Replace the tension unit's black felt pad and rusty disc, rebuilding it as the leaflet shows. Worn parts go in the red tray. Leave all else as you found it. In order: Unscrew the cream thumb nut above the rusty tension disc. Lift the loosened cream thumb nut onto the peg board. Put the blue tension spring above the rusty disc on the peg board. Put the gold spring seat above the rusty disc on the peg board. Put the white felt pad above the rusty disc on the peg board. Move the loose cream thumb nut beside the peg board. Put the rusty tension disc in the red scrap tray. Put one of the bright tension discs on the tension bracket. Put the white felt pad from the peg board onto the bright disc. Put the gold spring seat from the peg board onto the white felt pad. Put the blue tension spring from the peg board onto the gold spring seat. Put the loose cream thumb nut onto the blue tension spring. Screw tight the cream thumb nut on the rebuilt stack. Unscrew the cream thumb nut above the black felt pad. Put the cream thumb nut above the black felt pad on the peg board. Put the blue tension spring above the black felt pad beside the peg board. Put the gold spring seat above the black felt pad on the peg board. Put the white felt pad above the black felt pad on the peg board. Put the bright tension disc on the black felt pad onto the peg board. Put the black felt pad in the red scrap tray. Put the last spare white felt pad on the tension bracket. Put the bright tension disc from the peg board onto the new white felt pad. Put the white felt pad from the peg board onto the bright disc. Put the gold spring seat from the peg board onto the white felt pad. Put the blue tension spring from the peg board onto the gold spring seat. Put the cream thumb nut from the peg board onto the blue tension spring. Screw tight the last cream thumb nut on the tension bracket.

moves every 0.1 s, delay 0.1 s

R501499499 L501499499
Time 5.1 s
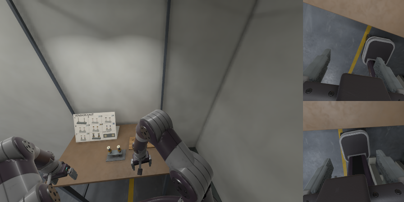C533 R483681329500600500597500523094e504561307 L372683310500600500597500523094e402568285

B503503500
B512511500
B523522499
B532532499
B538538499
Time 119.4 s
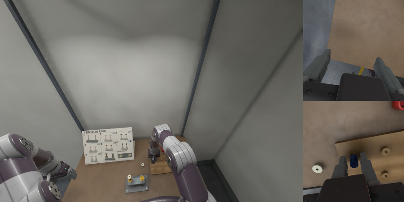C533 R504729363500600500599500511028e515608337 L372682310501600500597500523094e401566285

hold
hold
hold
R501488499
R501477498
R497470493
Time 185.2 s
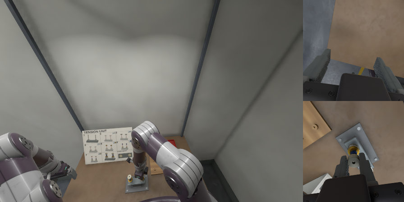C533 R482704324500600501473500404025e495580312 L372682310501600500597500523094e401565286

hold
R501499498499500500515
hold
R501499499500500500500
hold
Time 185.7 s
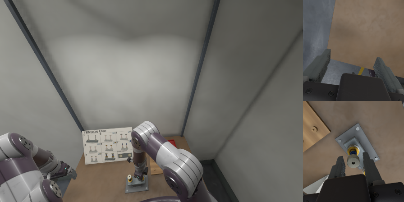C533 R482704323500600500471500404040e495580312 L372682310501600500597500523094e400565286

R501500500
hold
hold
hold
R501489499
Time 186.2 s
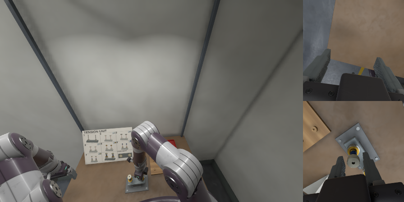C533 R482705323500600500471500404040e495580312 L372682310501600500597500523094e401565286

R501481499
R498481499500496500500
R495486499500492500500
R488492498500487500500
R482496498500484500500
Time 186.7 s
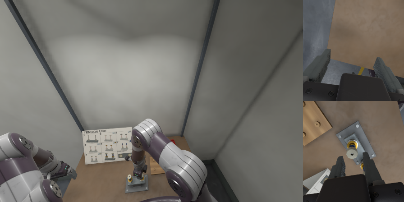C533 R480697323500600500479500402040e496574309 L372682311501600500597500523094e400565286

R478500497500483500500
R478503497500484500500
R478503497500484500500
R479503497500483500500
R482502498500483501500
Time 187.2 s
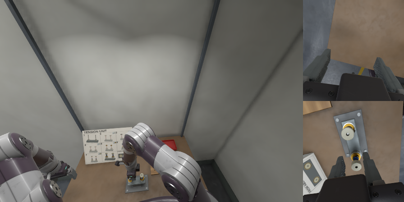C533 R468698322501600500510500400040e491576306 L372682311501600500597500523094e401565286

R485501498499484501500
R490501498499486501500
R494500499500489501500
R498499499
R500499499500498500500
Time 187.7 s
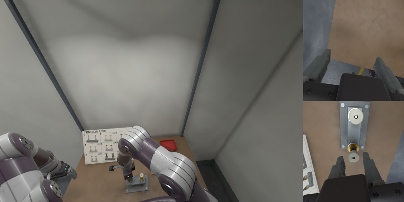C533 R462699321500600500535500406040e487579305 L372682311501600500597500523094e401565286

hold
hold
R501506499
R501513498
R501513498
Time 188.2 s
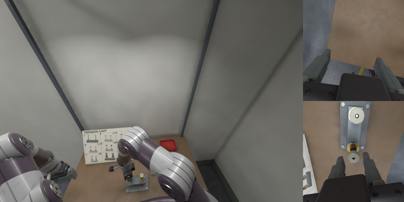C533 R461701321500600500535500406040e486580305 L372682311501600500597500523094e401565286

R501510499
hold
hold
hold
R502500499500500500476
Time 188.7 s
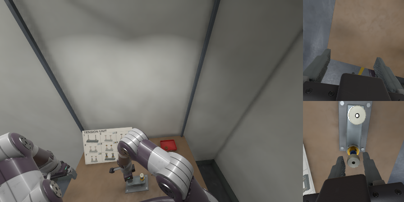C533 R461704321500600500535500406040e485583306 L372682310501600500597500523094e401565286

hold
R501499499
hold
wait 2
R501499499500493500500
R501499499500482500500
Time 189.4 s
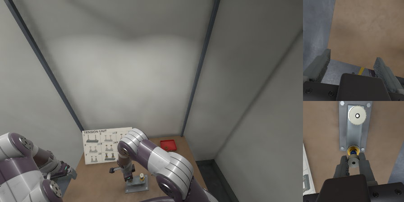C533 R461704321500600500535500406024e485583306 L372682310501600500597500523094e401565286

R501499499500466500500
R501499499500452501500
R501499499500446501500
R501499499500445501500
R501499499500445500500
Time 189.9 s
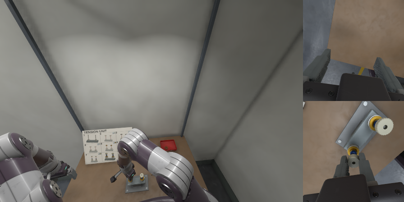C533 R461704321500600500586500448024e485583306 L372682310501600500597500523094e401565286

R501499499500445500500
R501499499500445500500
R501499499499444500500
R501499499499444500500
R501499499500445500500
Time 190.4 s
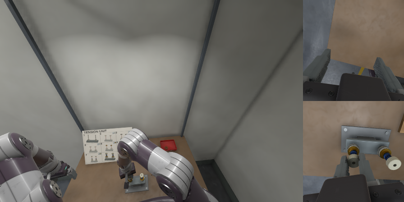C533 R461704321500600500589500546024e485583305 L372682310501600500597500523094e401565286

R501500499500445500500
R501500499499445500500
R501500499499445500500
R501500499499445500500
R501500499499444500500
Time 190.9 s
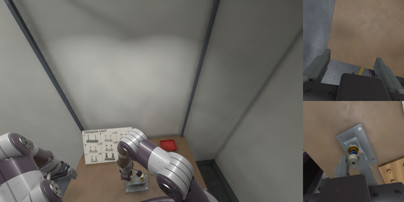C533 R461704321500600500507500600024e485583306 L372682311501600500597500523094e400565286

R501500499499444500500
R501500498499445500500
R501500498499445500500
R501500498499445500500
R501500498499445500500
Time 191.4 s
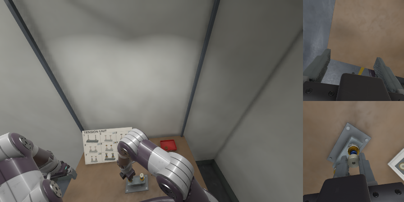C533 R461704321500600501418500557024e485583305 L372682310501600500597500523094e400565286

R501500498499445500500
R501500498499444500500
R501500498499444500500
R501500498499449500500
R501500498499468500500
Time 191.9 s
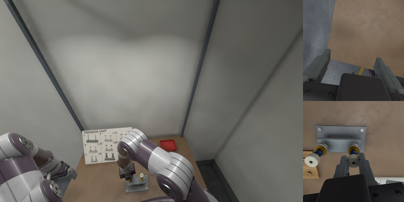C533 R461704321500600501409500459024e485583305 L372682310501600500597500523094e400565286

R501500498499488500500
hold
hold
R501500498500499500515
R501499498500501500509
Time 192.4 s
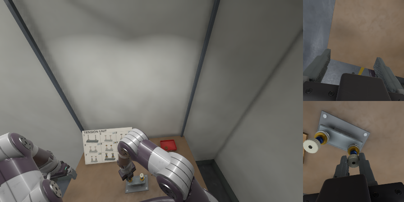C533 R461704321500600500424500435024e485583305 L372682310501600500597500523094e400565286

R501499499500521500500
R501499500500543500500
R502499500500553500500
R502499499500555500500
R501499499500556500500
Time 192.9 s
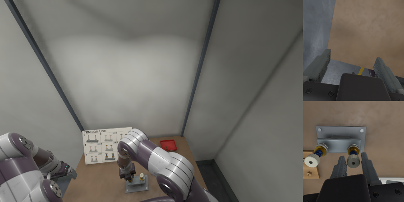C533 R461704321500600500402500479033e485583305 L372682311501600500597500523094e401565286

R501499499500556500500
R501499499500555500500
R501500499500555500500
R501500500500556500500
R501499500501556500500
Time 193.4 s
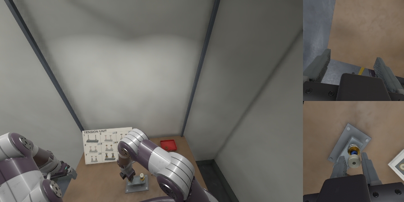C533 R461704321500600500431500573033e485583305 L372682311501600500597500523094e401565286

R501499499501555500500
R501499499500555500500
R501499499500556500500
R501499499500556500500
R501499499500555500500
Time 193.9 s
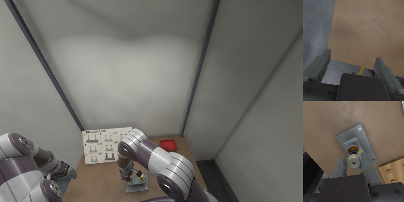C533 R461704321500600500527500596033e485583305 L372682311501600500597500523094e401565286

R502499500500555500500
R502500500500555500500
R501500499500556500500
R501499499501556500500
R501499499501555500500
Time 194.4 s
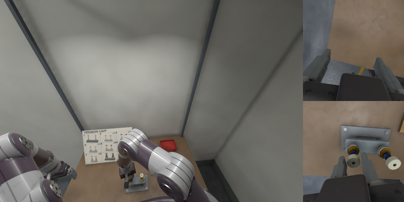C533 R461704321500600500596500526033e485584305 L372682311501600500597500523094e401565286

R501499499500555500500
R501499499500556501500
R501499499501556500500
R501499499501555500500
R501499499500555500500
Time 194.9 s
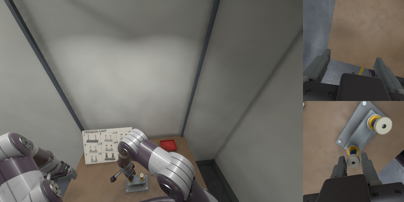C533 R461704321500600500572500431033e485583305 L372682311501600500597500523094e401565286

R501499500500555500500
R501500500501556500500
R502500499501552500483
R502499499500534500500
R502499498500512500500
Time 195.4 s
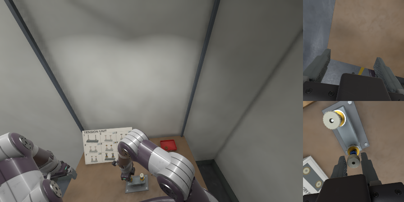C533 R461704321500600500480500402025e485584305 L372682310501600500597500523094e401565286

R502499498500482500500
R502499498500457500500
R502499498500445500500
R502499499499444500500
R502499499499444500500
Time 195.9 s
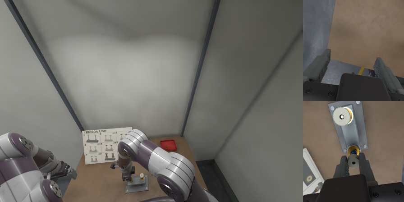C533 R461704321500600500518500402025e486584305 L372682310501600500597500523094e401565286

R502499499499444500500
R502499499499444500500e497499502 Le499501500
R501499499499444500500
R501499499499444500500
R501499499500445500500
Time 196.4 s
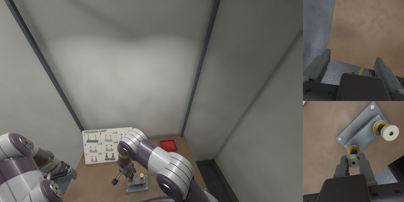C533 R461704321500600500594500466025e485583306 L372682310501600500597499523094e401565286

R501499499500445500500
R501499499500444500500
R501499499500444500500
R501499499500445500500
R501499499500445500500
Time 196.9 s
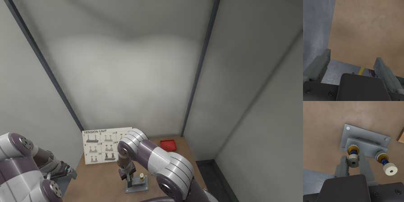C533 R461704321500600500578500563025e485583305 L372682310501600500597500523094e401565286

R501499499500444500500
R501499499499444500500
R501499499499445500500
R501499499500445500500
R501499499500444500500
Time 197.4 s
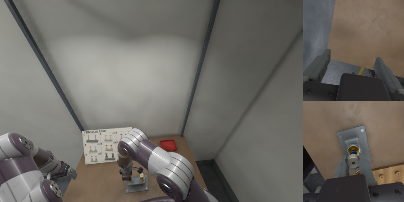C533 R461704321500600500487500599025e485583306 L372682310501600500597500523094e401565286

R501499498500444500500
R501499498500445500500
R501499498499445500500
R501499498499444500500
R501499498500444500500
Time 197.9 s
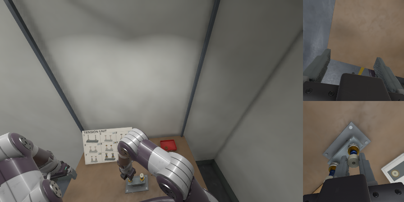C533 R461704321500600500408500540025e485583305 L372682310501600500597500523094e401565285

R501499498500445500500
R501499498500445500500
R501500498500448500500
R501500498500467500500
R501500498500488500500
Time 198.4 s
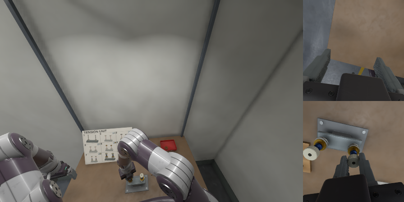C533 R461704321500600500418500443025e485583305 L372682310501600500597500523094e401565285

hold
hold
R501499498500498500514
R501499498500501500508
R501499499500521500500
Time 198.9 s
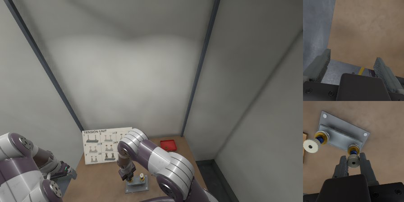C533 R461704321500600500425500434039e485583305 L372682310501600500597500523094e400565285

R502499500500543500500
R502499500500553500500
R501499500500555500500
R501499499500556500500
R501499499500556500500
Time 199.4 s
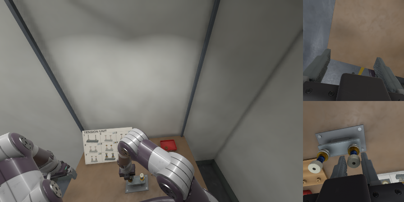C533 R461704321500600500400500499033e485583305 L372682311501600500597500523094e401565286

R501499499500556500500
R501499499500555500500
R502499499501555500500
R502499499500555499500
R501500499500556500500
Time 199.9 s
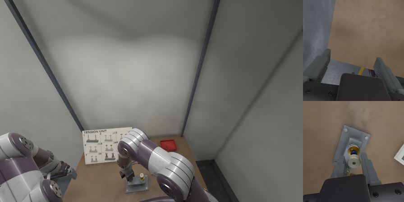C533 R461704321500600500448499585033e485583305 L372682311501600500597500523094e401565286

R501500500500556500500
R501499499500556500500
R501499499500555500500
R501499499500555500500
R501499499500556500500
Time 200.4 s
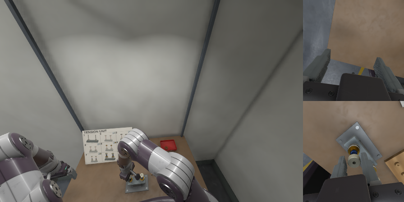C533 R461704321500600500546500589033e485583305 L372682311501600500597500523094e401565286

R501499500501556500500
R501499500501555500500
R501499499500555500500
R501499499500555500500
R502500499500556500500
